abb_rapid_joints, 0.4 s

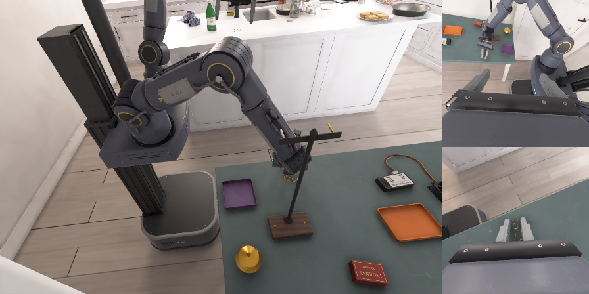R joints 16 58 -17 81 47 50 48, 547 -267 816, 20 58 -79, 95 -33 0, 22. L joints -11 15 -1 85 31 89 96, 403 62 1246, -21 -74 -64, -98 14 16, 110. Torso joints 556. Camera 299 -785 1442, 1 72 -69, 99 -9 -8
T_ROB_R: MoveAbsJ [16.2,57.5,-17.2,81.0,47.4,49.5,47.8], vmax, fine, tool0;
T_ROB_R: g_MoveTo 22.1;
T_ROB_L: MoveAbsJ [-11.3,14.9,-0.9,84.7,30.5,88.7,95.6], vmax, fine, tool0;
T_ROB_L: g_MoveTo 110.0;
Set_torso [556.1];

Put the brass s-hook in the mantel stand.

T_ROB_R: MoveAbsJ [16.2,57.6,-17.2,80.9,47.4,49.6,47.9], vmax, fine, tool0;
T_ROB_R: g_MoveTo 15.0;
